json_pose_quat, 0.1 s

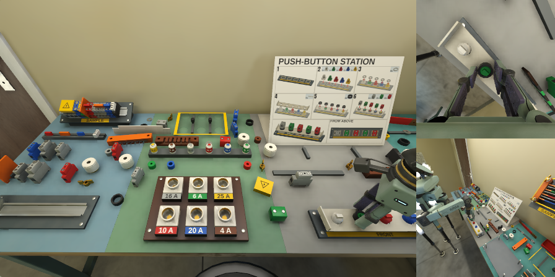R 548 -238 57, 0 0 -100, 94 -35 0, 35. Base. Camera 233 31 483, 67 27 -69, 38 -93 0
{"arm": {"position": [0.548, -0.238, 0.057], "rotation": [0.001, -0.820, -0.572, -0.001], "gripper": 0.035}, "base": [0.000, 0.000, 0.000]}

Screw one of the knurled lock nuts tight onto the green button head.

{"arm": {"position": [0.549, -0.239, 0.057], "rotation": [0.002, -0.641, -0.768, -0.001]}}
